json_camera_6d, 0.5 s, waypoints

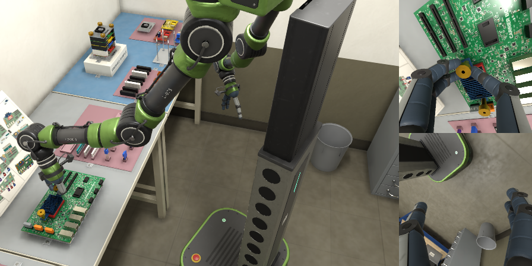R 164 -108 1838, 9 89 45, -43 -37 82, 126, tips 0 -75 146, 12 74 147, -12 74 147. L -503 196 1303, -14 63 77, 71 61 -37, 12, tips 0 15 144, 12 -15 146, -12 -14 146. Base. Camera 2000, 2 -72 -70
{"right": {"position": [0.164, -0.108, 1.838], "rotation": [-0.897, 0.269, -0.350, -0.433, -0.374, 0.820], "gripper": 0.126, "thumb": [0.000, -0.075, 0.146], "index": [0.012, 0.074, 0.147], "middle": [-0.012, 0.074, 0.147]}, "left": {"position": [-0.503, 0.196, 1.303], "rotation": [0.693, -0.490, 0.529, 0.707, 0.606, -0.365], "gripper": 0.012, "thumb": [0.000, 0.015, 0.144], "index": [0.012, -0.015, 0.146], "middle": [-0.012, -0.014, 0.146]}, "base": [0.000, 0.000, 0.000]}

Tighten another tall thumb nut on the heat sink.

{"right": {"position": [0.165, -0.108, 1.838], "rotation": [-0.896, 0.272, -0.351, -0.435, -0.380, 0.816], "gripper": 0.126, "thumb": [0.000, -0.075, 0.146], "index": [0.012, 0.074, 0.147], "middle": [-0.012, 0.074, 0.147]}, "left": {"position": [-0.506, 0.196, 1.302], "rotation": [0.914, 0.305, -0.267, -0.404, 0.739, -0.539], "gripper": 0.001, "thumb": [0.000, -0.009, 0.132], "index": [0.012, 0.003, 0.139], "middle": [-0.012, 0.006, 0.137]}, "base": [0.000, 0.000, -0.001]}
